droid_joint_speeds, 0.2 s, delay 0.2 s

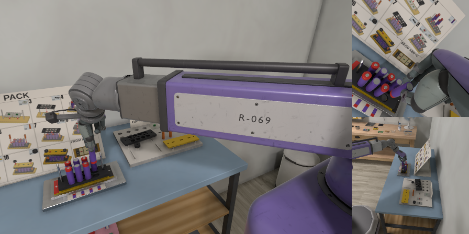R joints -40 88 70 -27 -61 49, 586 363 970, 0 0 -100, 100 -3 0, 10, tips 15 35 121, 23 60 122, 7 61 123, -8 28 64, -17 31 56. Torso joints 691. Base. Camera -9 409 1317, 79 -45 -42, -50 -87 0

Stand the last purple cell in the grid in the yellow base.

[-0.01, -0.09, 0.008, -0.03, 0.08, 0.06, 1.00, 0.000, 0.000, 0.000, 0.000, 0.000, 0.000, 0.000, 0.000, 0.000, 0.000, 0.000, 0.000, 0.000, 0.000, 0.000, 0.000, 0.000, 0.000, 0.00]
